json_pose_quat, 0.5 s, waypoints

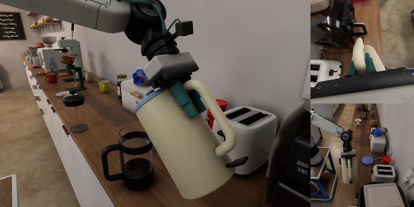R 716 -332 291, 12 -61 -78, -98 -20 0, 20. Camera 439 -586 436, 54 77 -34, 81 -58 -2
{"arm": {"position": [0.716, -0.332, 0.291], "rotation": [0.210, 0.731, -0.596, 0.256], "gripper": 0.020}}

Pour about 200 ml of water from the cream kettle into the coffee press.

{"arm": {"position": [0.710, -0.303, 0.308], "rotation": [0.310, 0.677, -0.550, 0.378], "gripper": 0.001}}
